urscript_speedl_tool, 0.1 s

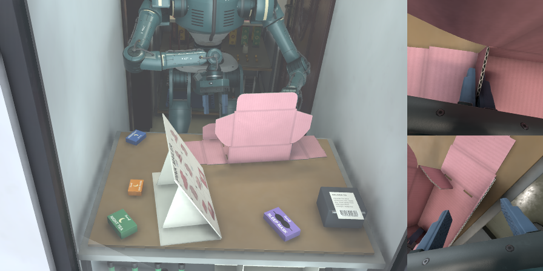R 81 842 1388, 7 86 -50, -78 36 52, 78. L 359 937 1273, 2 91 -42, -100 0 -5, 2. Base. Camera 1769, 2 57 82, 100 -4 0

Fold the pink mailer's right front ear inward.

speedl(in_tool([-0.064, 0.060, 0.164, 0.08, -0.01, -0.03]), a=5) # right
rq_move(75) # right
speedl(in_tool([0.000, 0.000, 0.000, 0.00, 0.00, 0.00]), a=5) # left
rq_move(255) # left
set_base([0.000, 0.000, 0.00])
